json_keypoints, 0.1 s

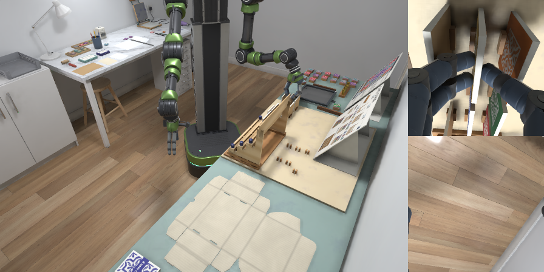R 691 -326 42, 19 -3 -98, 96 -22 19, 126, tips 0 -75 146, 12 74 147, -12 74 147. L 426 393 89, 12 -12 -98, 70 71 0, 3, tips 0 12 146, 12 -8 147, -12 -9 147. Base. Camera 1759 -322 914, -78 11 -61, 16 99 -3
{"right": {"points": [668.6, -321.7, 159.7, 621.1, -309.6, 28.1, 760.9, -341.9, 55.7], "thumb": [0.0, -74.9, 145.6], "index": [11.5, 73.6, 146.7], "middle": [-11.5, 73.6, 146.7]}, "left": {"points": [411.0, 407.1, 207.3, 434.1, 401.0, 89.1, 417.6, 384.3, 89.1], "thumb": [0.0, 12.0, 145.7], "index": [11.5, -8.5, 147.0], "middle": [-11.5, -8.6, 146.8]}, "base": [0.0, 0.0, 0.000]}

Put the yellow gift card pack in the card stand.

{"right": {"points": [668.9, -321.8, 159.6, 621.3, -309.7, 28.0, 761.1, -342.0, 55.6]}, "left": {"points": [411.1, 407.2, 207.2, 433.0, 399.8, 89.0, 418.9, 385.6, 89.0], "thumb": [0.0, 1.0, 141.7], "index": [11.5, -3.5, 144.0], "middle": [-11.5, -0.6, 143.8]}}
